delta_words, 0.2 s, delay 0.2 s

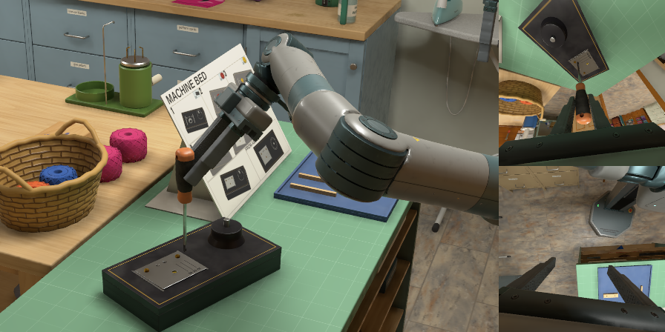R 596 548 1866, 0 100 0, -56 0 -83, 128. L -83 614 1284, -63 74 -23, 34 0 -94, 33. Base. Camera 843, 1 42 91, 100 -3 0

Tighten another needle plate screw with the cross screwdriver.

R right 0 L left 13 down 11 away 7 cw 1 close 32 B500500500
